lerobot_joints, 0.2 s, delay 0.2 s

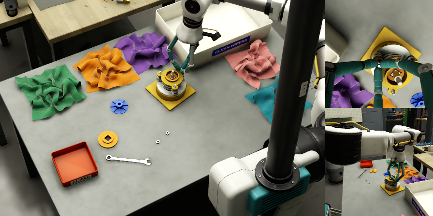R joints 96 38 -92 76 -88 82 106, 654 -148 90, -3 9 -100, -36 93 10, 5, tips 0 -9 199, 6 5 199, -9 4 199. Torso joints 195. Base. Camera -283 482 1468, 49 -30 -82, -45 -89 6
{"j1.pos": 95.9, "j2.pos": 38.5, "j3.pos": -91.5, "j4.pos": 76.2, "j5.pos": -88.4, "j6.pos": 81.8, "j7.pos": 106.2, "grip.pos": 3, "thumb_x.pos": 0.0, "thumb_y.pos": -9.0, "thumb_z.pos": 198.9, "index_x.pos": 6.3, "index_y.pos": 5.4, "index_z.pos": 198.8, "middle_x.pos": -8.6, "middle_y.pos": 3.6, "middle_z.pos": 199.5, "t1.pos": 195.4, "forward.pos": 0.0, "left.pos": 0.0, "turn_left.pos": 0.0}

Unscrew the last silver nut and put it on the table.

{"j1.pos": 95.5, "j2.pos": 38.4, "j3.pos": -91.4, "j4.pos": 76.1, "j5.pos": -88.5, "j6.pos": 81.7, "j7.pos": 45.1, "grip.pos": 0, "thumb_x.pos": 0.0, "thumb_y.pos": -3.8, "thumb_z.pos": 197.1, "index_x.pos": 2.4, "index_y.pos": -1.9, "index_z.pos": 196.8, "middle_x.pos": 0.6, "middle_y.pos": 1.9, "middle_z.pos": 196.5, "t1.pos": 195.6, "forward.pos": 0.0, "left.pos": 0.1, "turn_left.pos": 0.0}
